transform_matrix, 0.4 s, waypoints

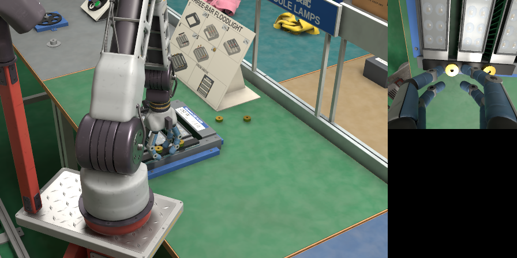R 616 70 79, 0 0 -100, 86 -51 0, 31, tips 18 -23 146, 18 24 147, -18 23 147, -18 -23 147. Base. Camera -666 -590 1128, 76 33 -56, 40 -92 0
matrix: 0.508 0.861 0.000 0.616 0.861 -0.508 -0.005 0.070 -0.004 0.002 -1.000 0.079; gripper: 0.031; thumb: 0.018 -0.023 0.146; index: 0.018 0.024 0.147; middle: -0.018 0.023 0.147; ring: -0.018 -0.023 0.147
base: 0.000 0.000 0.000

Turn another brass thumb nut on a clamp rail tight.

matrix: -0.452 0.892 -0.008 0.632 0.892 0.452 -0.002 0.070 0.002 -0.008 -1.000 0.078; ring: -0.018 -0.023 0.146
